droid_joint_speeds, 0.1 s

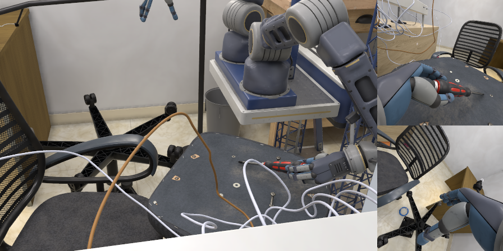R joints -19 -14 10 132 -29 32 50, 521 8 951, 0 0 -100, 100 0 0, 81, tips 13 -10 103, 18 89 104, 3 90 105, -11 90 102. L joints 80 59 -32 97 -107 -100 87, 272 548 737, 48 -70 -53, -82 -57 0, 25, tips 13 -18 104, 20 -56 105, 6 -55 105, -8 -35 50. Torso joints 360. Camera 651 1224 1289, -16 -84 -51, -98 18 1

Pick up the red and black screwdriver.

[0.00, 0.00, 0.00, 0.00, 0.00, 0.00, 0.00, 0.00, 0.000, 0.000, 0.000, 0.000, 0.000, 0.000, 0.000, 0.000, 0.000, 0.000, 0.000, 0.000, -0.09, -0.20, -0.05, 0.19, -0.05, 0.00, 0.02, 0.87, 0.000, 0.000, 0.000, 0.000, 0.000, 0.000, 0.000, 0.000, 0.000, 0.000, 0.000, 0.000, 0.000]
